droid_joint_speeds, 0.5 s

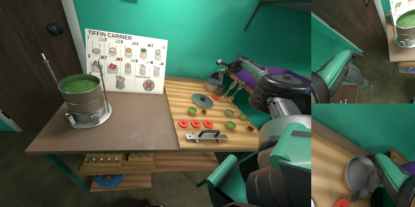R joints 110 74 -105 26 107 -51 -12, 478 -810 53, 0 1 -100, 78 -63 0, 96, tips 16 -26 115, 21 115 118, 4 114 121, -12 110 120, -29 108 100. L joints 106 73 -55 127 82 -97 51, 458 244 247, 0 0 -100, -100 0 0, 96, tips 15 12 123, 21 -106 124, 4 -106 125, -13 -107 122, -28 -104 102. Torso joints 150. Base. Head -35 29. Camera 184 -52 396, 57 -50 -65, -56 -82 14

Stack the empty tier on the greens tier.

[0.45, 0.36, -0.01, 0.85, -0.71, -0.21, 0.61, 0.00, -0.003, 0.008, 0.002, -0.001, -0.008, 0.003, 0.000, -0.003, 0.002, 0.000, -0.002, 0.001, 0.000, -0.003, 0.002, 0.00, 0.00, 0.00, 0.00, 0.00, 0.00, 0.00, 0.00, 0.000, 0.000, 0.000, 0.000, 0.000, 0.000, 0.000, 0.000, 0.000, 0.000, 0.000, 0.000, 0.000, 0.000, 0.000, 0.000, 0.000, 0.000, 0.000, 0.00, 0.00]
